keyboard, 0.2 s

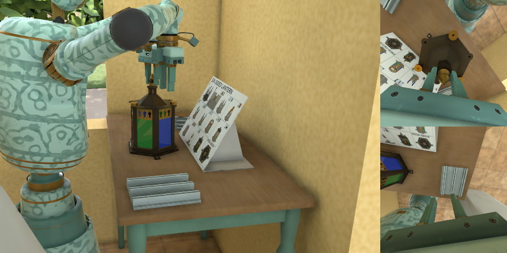R -65 234 1176, 0 100 -1, 57 0 -82, 34. L -139 284 1508, 1 100 -1, -74 1 67, 33. Base. Camera 1336, 1 29 96, 100 -2 0

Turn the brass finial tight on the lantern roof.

L> f1 q26
